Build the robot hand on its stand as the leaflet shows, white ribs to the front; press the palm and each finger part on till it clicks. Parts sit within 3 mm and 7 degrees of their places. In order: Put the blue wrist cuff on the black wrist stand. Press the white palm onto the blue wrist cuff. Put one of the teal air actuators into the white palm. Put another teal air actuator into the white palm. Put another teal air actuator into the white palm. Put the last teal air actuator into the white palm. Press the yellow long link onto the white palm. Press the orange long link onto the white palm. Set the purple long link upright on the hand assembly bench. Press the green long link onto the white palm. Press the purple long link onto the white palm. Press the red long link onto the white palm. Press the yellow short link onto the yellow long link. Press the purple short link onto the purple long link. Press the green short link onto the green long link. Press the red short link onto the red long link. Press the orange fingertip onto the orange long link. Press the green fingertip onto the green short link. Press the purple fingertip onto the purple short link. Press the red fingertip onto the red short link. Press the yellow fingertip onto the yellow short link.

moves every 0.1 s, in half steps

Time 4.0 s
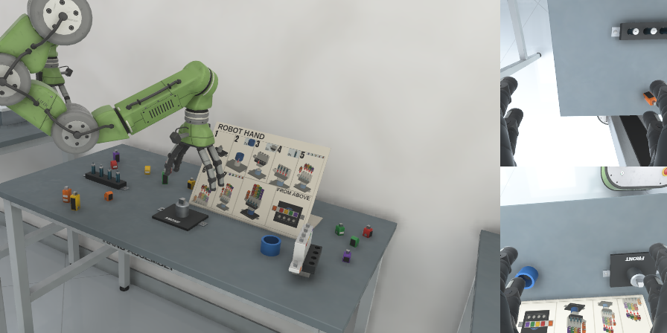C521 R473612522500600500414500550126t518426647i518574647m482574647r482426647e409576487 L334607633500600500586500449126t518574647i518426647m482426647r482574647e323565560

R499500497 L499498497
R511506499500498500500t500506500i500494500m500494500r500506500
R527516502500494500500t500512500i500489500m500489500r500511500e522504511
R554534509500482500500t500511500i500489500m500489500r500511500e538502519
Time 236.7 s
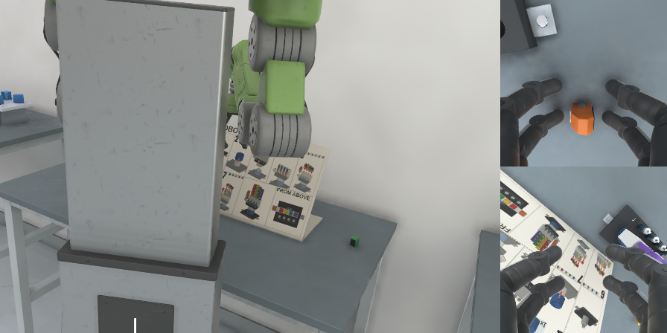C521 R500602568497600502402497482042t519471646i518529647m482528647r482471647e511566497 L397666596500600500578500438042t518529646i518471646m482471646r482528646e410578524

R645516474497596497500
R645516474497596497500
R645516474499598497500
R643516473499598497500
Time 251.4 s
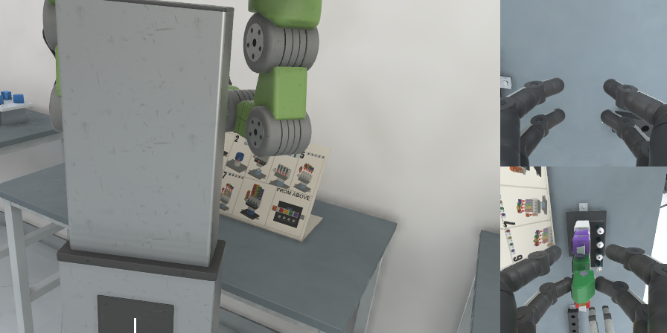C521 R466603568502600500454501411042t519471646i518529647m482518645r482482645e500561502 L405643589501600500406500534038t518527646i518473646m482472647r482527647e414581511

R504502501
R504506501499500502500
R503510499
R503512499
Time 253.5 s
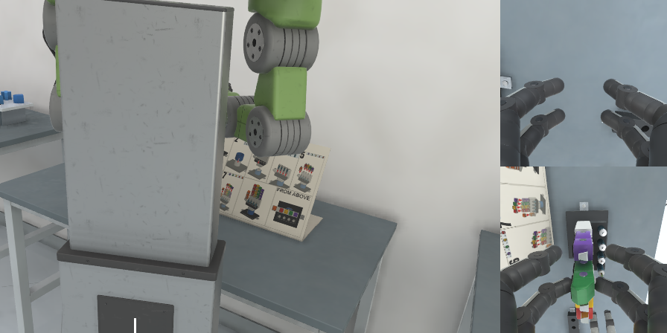C521 R466607569501600500454500411042t519471646i518529647m482518644r482480644e500564503 L405643588501600500406500534038t518527646i518473646m482472647r482527647e414581511

R501500496t500499500i500501500m500501500r500499500
Rt500498500i500502500m500501500r500499500
Rt500499500i500501500
R503496499t500501500i500499500
R503480499t500501500
R503460497
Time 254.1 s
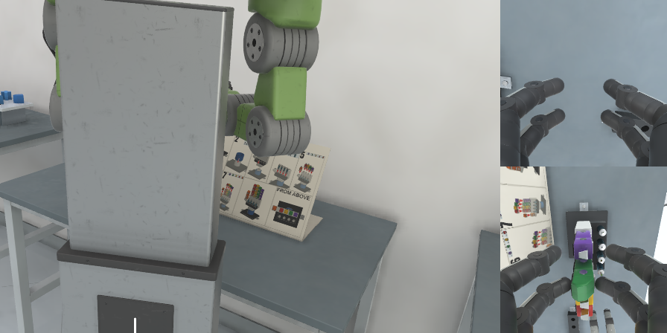C521 R466605569501600499454500411042t519471646i518529647m482519644r482479645e500564503 L405643589501600500406500534038t518527646i518473646m482472647r482527647e414581511

R508444496
R516442497
R536468499m500506501r500495501e511486499
R553502498498504499500m500508502r500493502e518514495 Le499502502
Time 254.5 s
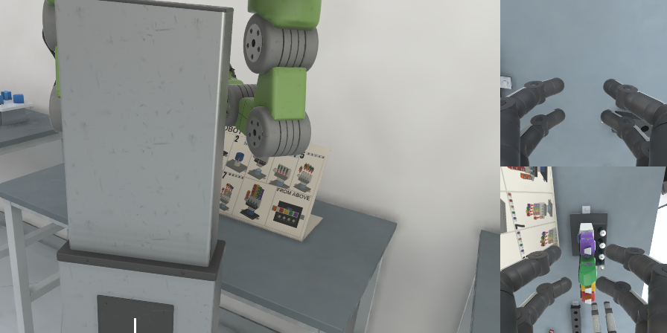C521 R471597569501600500454500411042t519471646i518529647m482521645r482478645e501558503 L405643588501600500406500534038t518527646i518473646m482472647r482527647e414581511

R551520498497526497500m500508502r500493502
R537518497497550495500m500505501r500495501
R530520499496574494500
R530520499496586494500m500502500
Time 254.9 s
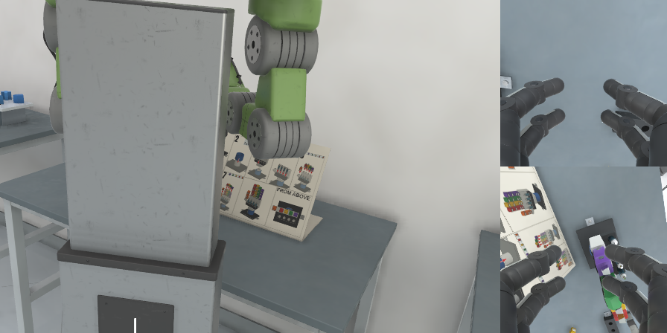C521 R479601569503600496423500436042t519471646i518529647m482528646r482472646e504562502 L405643588501600500406500534038t518527646i518473646m482472647r482527647e414581511

R530520499493592496500
R532520498492592498500
R532520498492592498500
R535522497492594499500
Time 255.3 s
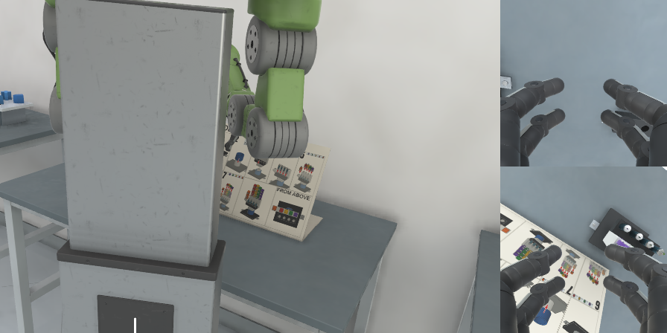C521 R485606569501599489400500496042t519471646i518529647m482529646r482471646e506564504 L405643589501600500406500534038t518527646i518473646m482472647r482527647e414581511

R534522498492594499500
R534520498493594502500
R532520498492592504500
R533520496494592504500e523520488
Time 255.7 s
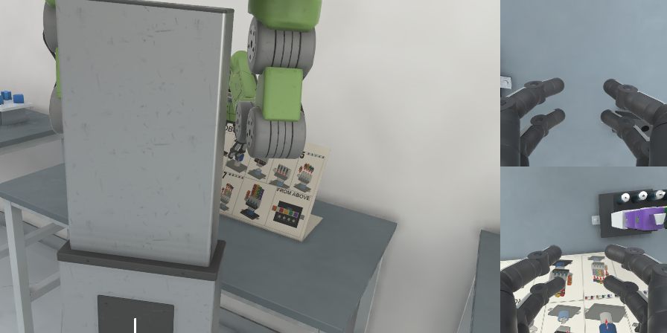C521 R492610569490599487419500559042t519471646i518529647m482529646r482471646e510567504 L405643589501600500406500534038t518527646i518473646m482472647r482527647e414581511

R533520496494588504500e521518482
R530518497496580505500e519518481 Le499500502
R525516495497560503500e514514482
R520510498499536502500e511506487
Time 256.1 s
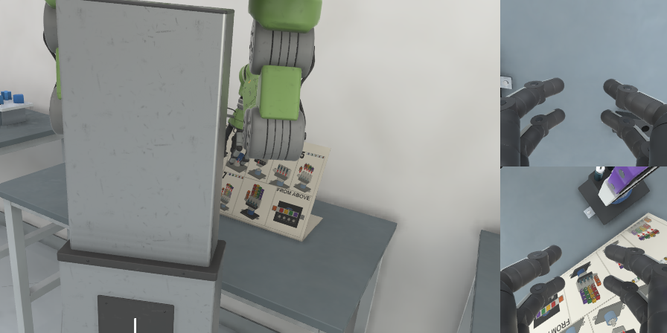C521 R497614568482598491457501591042t519471646i518529647m482529646r482471646e514571500 L406643588501600500406500534038t518527646i518473646m482472647r482527647e414581511

R511504499499516502500
hold
R501500498
hold
hold
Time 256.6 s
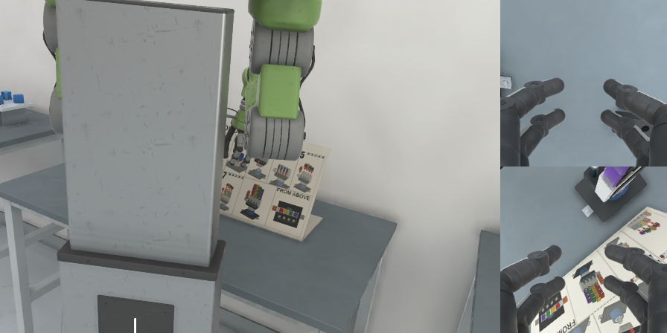C521 R498614569481598491461501592042t519471646i518529647m482529646r482471646e515571499 L405643589501600500406500534038t518527646i518473646m482472647r482527647e414581512

B505504500
B514512500
B524522500
B532531500
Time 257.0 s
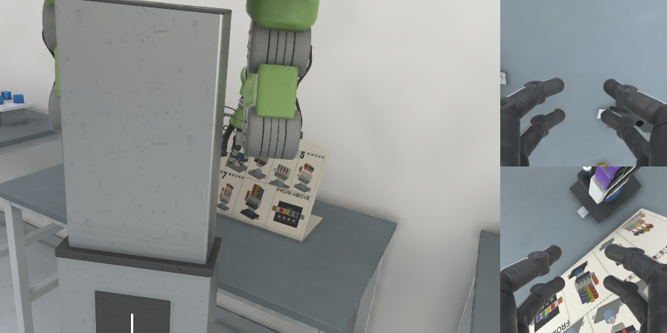C521 R495614573480598492461500592042t519471646i518529647m482529646r482471646e511571504 L403641593500600501406500534038t518527646i518473646m482472647r482527647e410581517

B539538500
B544543500
B547546501
B548547501
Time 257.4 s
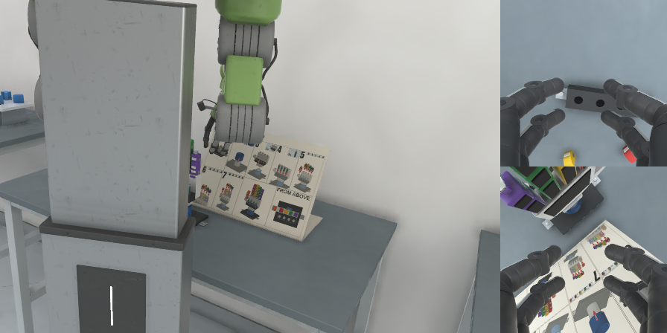C521 R478614593481598491461501592042t519471646i518529647m482529646r482471646e495571523 L386643613501600500406500534038t518527646i518473646m482472647r482527647e395581536

B547545500
R502498494 B544541500
B538536500
B532530500
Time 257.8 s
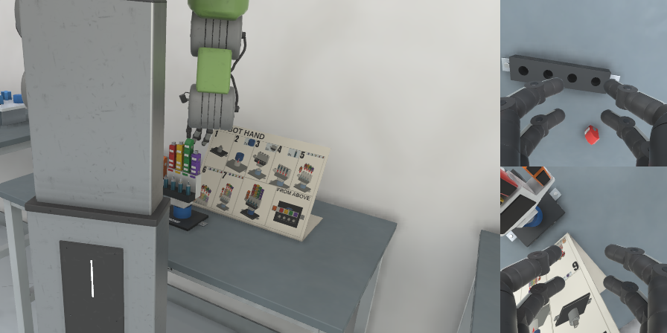C521 R462614613481598491461501592042t519471646i518529647m482529646r482471646e480571542 L370643632501600500406501534038t518527646i518473646m482472647r482527647e379581555

B523522500
B513513500
hold
hold
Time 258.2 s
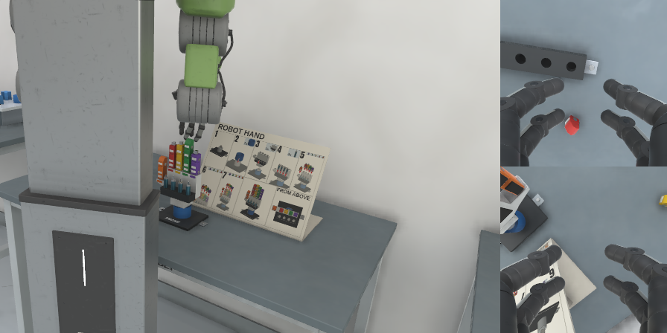C521 R456614620481598491461501592042t519471646i518529647m482529646r482471646e474571549 L364643639501600500406501534038t518527646i518473646m482472647r482527647e373581561

hold
hold
hold
hold
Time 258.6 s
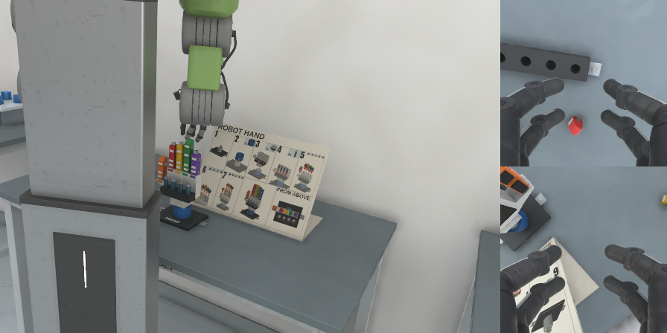C521 R457614618481598491461500592042t519471646i518529647m482529646r482471646e474571549 L365642638500600500406500534038t518527646i518473646m482472647r482527647e374581562

hold
hold
hold
hold
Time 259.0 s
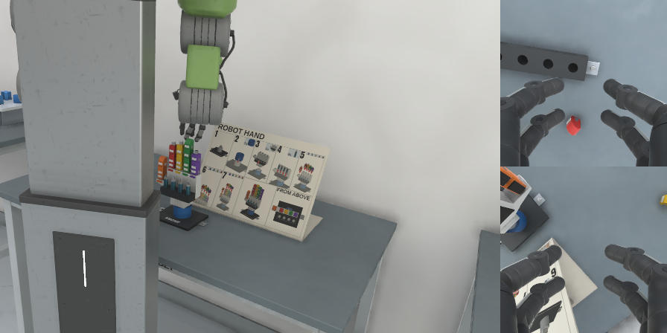C521 R457614619481598491461501592042t519471646i518529647m482529646r482471646e474571549 L365643639501600500406500534038t518527646i518473646m482472647r482527647e373581562

R504490514
R507478538
R515462570502502501500
R527450593504504499500
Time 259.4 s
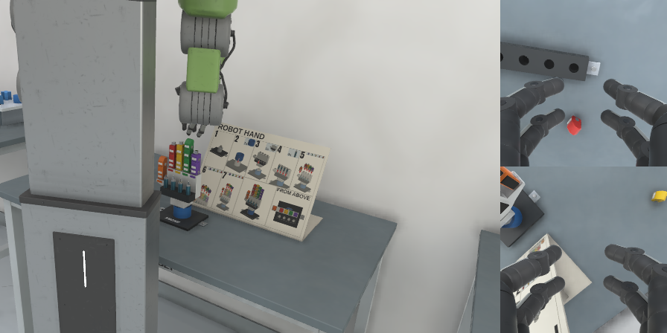C521 R458610626481598491461500592042t519471646i518529647m482529646r482471646e474568557 L365643639500600500406500534038t518527646i518473646m482472647r482527647e373581562

R547444601506506500500
R568448596508508501500
R589470569508508501500
R605494538508508501500
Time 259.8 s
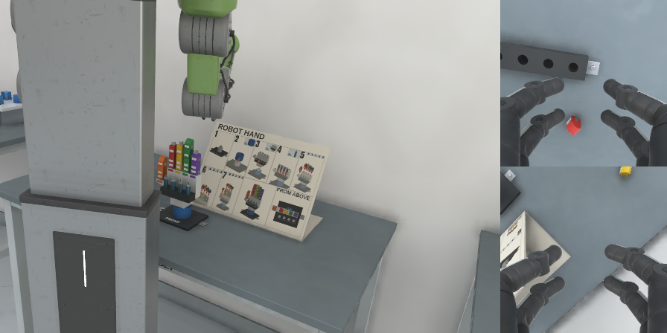C521 R471601646480598496466497594042t519471646i518529647m482529646r482471646e479559573 L365643639501600500406500534038t518527646i518473646m482472647r482527647e374581561

R620524507509508499500
R627544484509508499500e550528481
R626558467e550530470
R622564460e547526473
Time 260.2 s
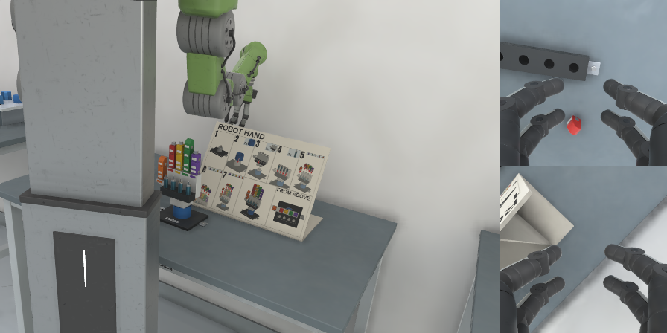C521 R496609645480598501470493595042t519471646i518529647m482529646r482471646e489563571 L365643639501600500406500534038t518527646i518473646m482472647r482527647e373581561

R618570454500498500500
R615572451498496499500
R611572450494494498500
R609574449492492498500
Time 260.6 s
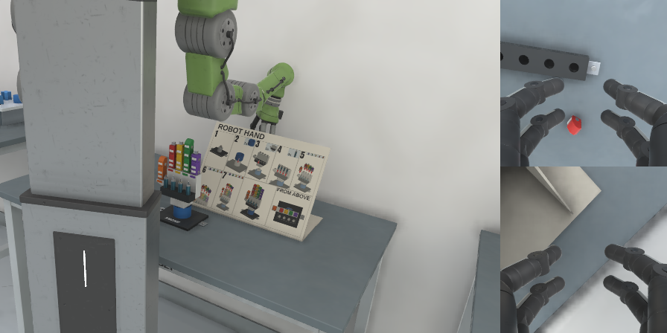C521 R520624635479598499468494595042t519471646i518529647m482529646r482471646e498568567 L365643639501600500406500534038t518527646i518473646m482472647r482527647e373581562

R608576447494492498500
R605578444494492498500
R596578443494494498500
R583574445496494499500
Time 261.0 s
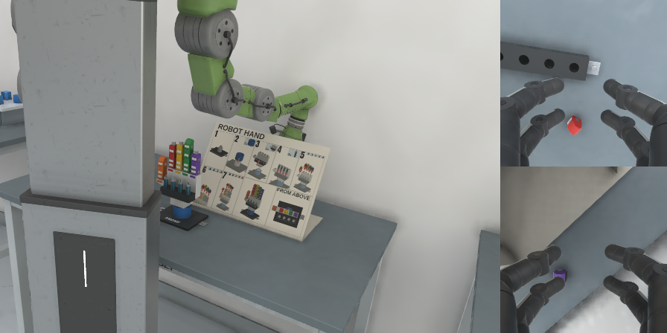C521 R541640624479598493463499593042t519471646i518529647m482529646r482471646e509570566 L365643639500600500406500534038t518527646i518473646m482472647r482527647e373581561

R560558457
R537538470
R515516486
R502504494
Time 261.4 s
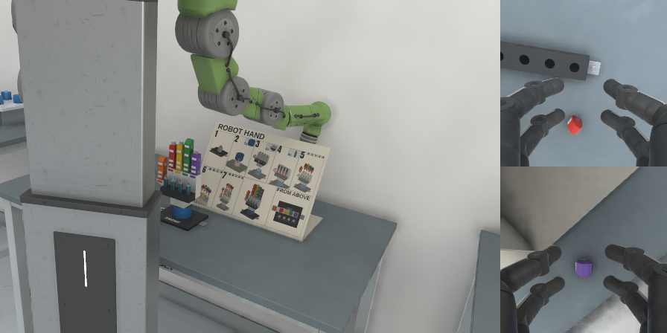C521 R551649618479597492461499592042t519471646i518529647m482529646r482471646e514572565 L365643639500600500406500534038t518527646i518473646m482472647r482527647e373581561

hold
hold
hold
hold
hold
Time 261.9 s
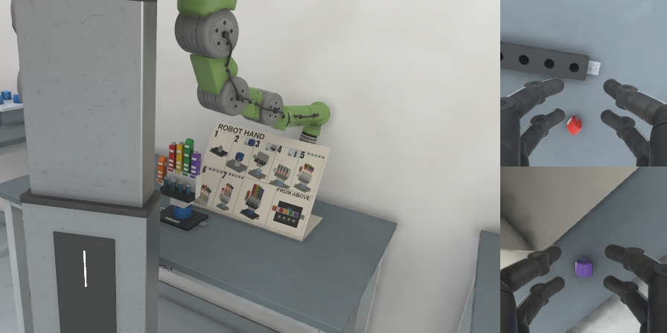C521 R551649618480598492461500592042t519471646i518529647m482529646r482471646e514572565 L365643639500600500406500534038t518527646i518473646m482472647r482527647e373581562

R496496499
hold
hold
hold
R499512497501502498500
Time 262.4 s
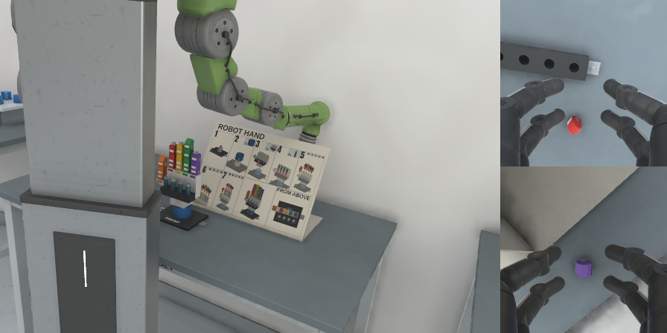C521 R550649618480598492461500592042t519471646i518529647m482529646r482471646e514572565 L365643639500600500406500534038t518527646i518473646m482472647r482527647e373581562

R500530500501506498500
R498544499
R500550500
R499548497501502498500
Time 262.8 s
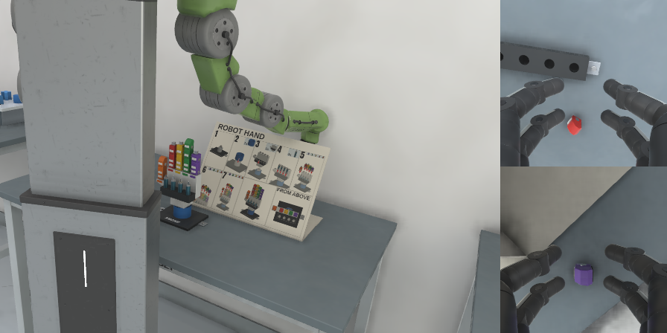C521 R550658618480598492464500593042t519471646i518529647m482529646r482471646e515574566 L365643639500600500406500534038t518527646i518473646m482472647r482527647e373581562

R499538497
R499526497
R499516497
R498506499
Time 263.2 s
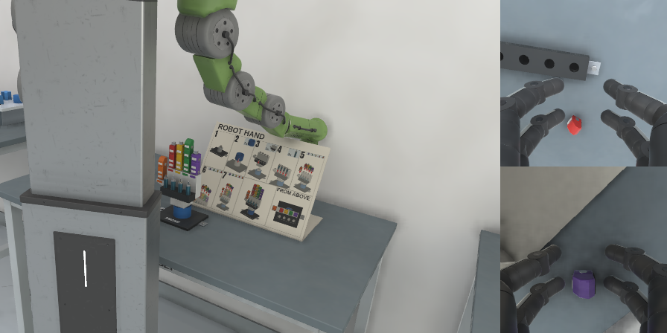C521 R551664618481598493464500593042t519471646i518529647m482529646r482471646e516574568 L365643639500600500406500534038t518527646i518473646m482472647r482527647e373581561

hold
hold
R499498497
Rm500491500r500509500
Rm500484498r500517498
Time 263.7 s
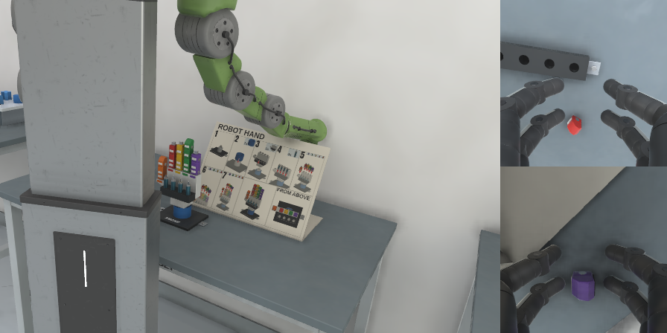C521 R550665618481598493464500593042t519471646i518529647m482528646r482473646e516574568 L365643639500600500406500534038t518527646i518473646m482472647r482527647e373581562

R499498497m500479493r500521493
Rm500480492r500520492
Rm500480491r500520491
hold
Rr500520491
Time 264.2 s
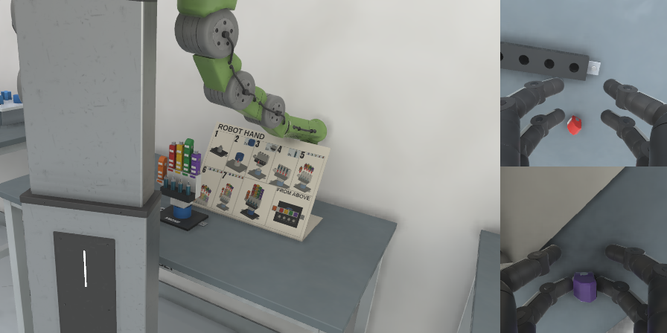C521 R550665618481598493464500593042t519471646i518529647m482518644r482482645e516574568 L365643639500600500406500534038t518527646i518473646m482472647r482527647e373581561

hold
hold
Rm500480491
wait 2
R499478497 L486502498500498500500t500502500i500498500m500499500r500502500
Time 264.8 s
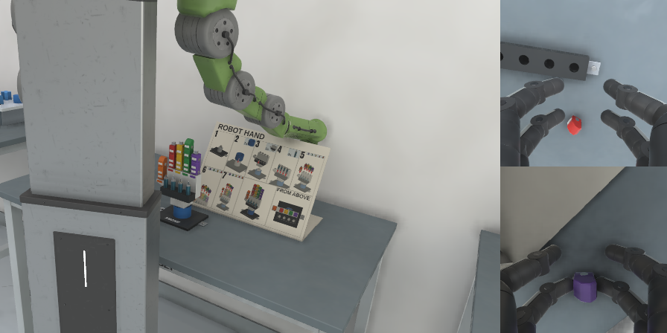C521 R550665618481598493464500593042t519471646i518529647m482518644r482482644e516574568 L365643639500600500406500534038t518527646i518473646m482472647r482527647e373581561

R496454499 L470508495500494500500
R487418506 L442516492500486500500
R475392513 L420522489500480500500
R457374524 L407526489500476500500
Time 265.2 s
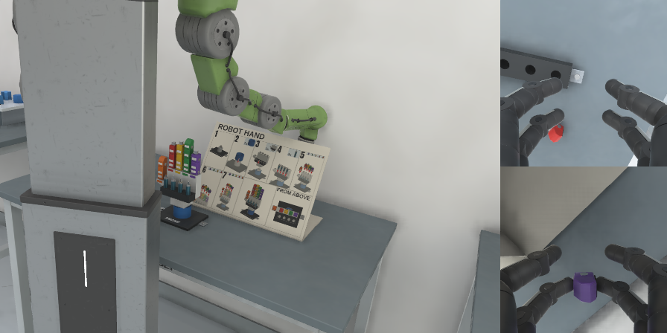C521 R549650620482598494464499593042t519471646i518529647m482518644r482482644e512574565 L355646638500600500403500526042t518529646i518471646m482472647r482529647e370582562

R439376533 L411524490500476500500
R421384542499502502500 L431520492499482502500
R409396546 L456512494501490503500
R401404546 L478504497501496503500
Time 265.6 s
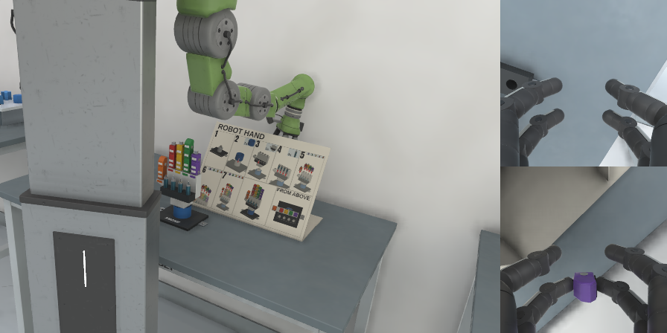C521 R534627628482598494465499594042t519471646i518529647m482518644r482482644e504568566 L340650636500600500401501513042t518529646i518471646m482472647r482529647e365582564

R394410541
R387416537499502504500
R380418533
R376424527
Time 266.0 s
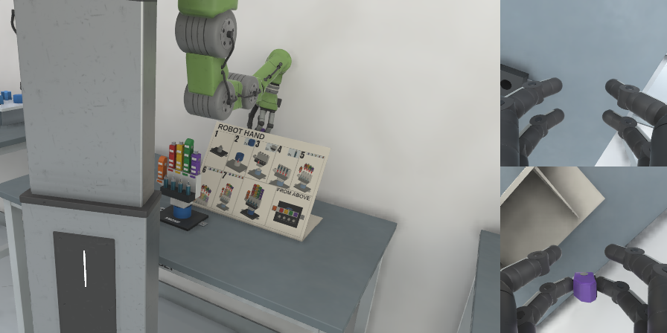C521 R512609636481598494466499594042t519471646i518529647m482518644r482482644e495562569 L339650636500600500401500513042t518529646i518471646m482472647r482529647e365582563

R371430521
R370438512499502502500
R366444505
R373456497
